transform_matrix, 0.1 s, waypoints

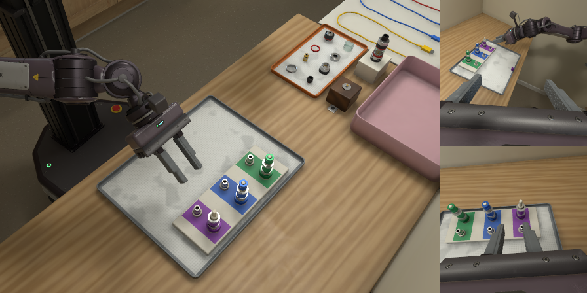R 674 -212 122, 76 -6 -65, -8 -100 0, 31. L 535 185 316, 7 -89 -45, -96 -18 21, 110. Camera 952 -529 790, -32 49 -81, 81 59 4
right matrix: 0.647 -0.075 0.759 0.674 -0.049 -0.997 -0.057 -0.212 0.761 -0.001 -0.649 0.122; gripper: 0.031
left matrix: 0.271 -0.960 0.066 0.535 -0.421 -0.180 -0.889 0.185 0.865 0.213 -0.453 0.316; gripper: 0.110

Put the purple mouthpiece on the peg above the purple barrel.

right matrix: 0.645 -0.047 0.762 0.594 -0.026 -0.999 -0.039 -0.171 0.763 0.005 -0.646 0.122
left matrix: 0.270 -0.961 0.067 0.535 -0.422 -0.180 -0.888 0.185 0.865 0.212 -0.454 0.316
